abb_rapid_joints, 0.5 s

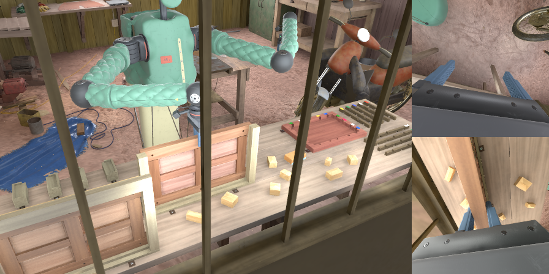R joints 89 42 -81 88 89 -98 -39, 879 -244 274, 0 0 -100, -100 9 0, 26. L joints 87 15 80 124 86 101 41, 247 768 282, 0 0 -100, 0 100 0, 110. Torso joints 666. Base. Camera 1906 -812 1038, -73 43 -54, 51 86 0
T_ROB_R: MoveAbsJ [89.3,41.7,-81.0,88.0,88.6,-98.1,-39.0], vmax, fine, tool0;
T_ROB_R: g_MoveTo 25.8;
T_ROB_L: MoveAbsJ [86.9,15.1,79.5,123.9,86.3,101.3,40.9], vmax, fine, tool0;
T_ROB_L: g_MoveTo 110.0;
Set_torso [666.2];
Set_base [0.0,0.0,0.0];

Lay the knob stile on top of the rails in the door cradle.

T_ROB_R: MoveAbsJ [88.3,41.7,-81.3,87.9,87.9,-97.4,-39.2], vmax, fine, tool0;
T_ROB_R: g_MoveTo 0.5;
T_ROB_L: MoveAbsJ [86.9,15.0,79.4,123.9,86.3,101.4,41.0], vmax, fine, tool0;
Set_base [0.1,0.0,0.0];
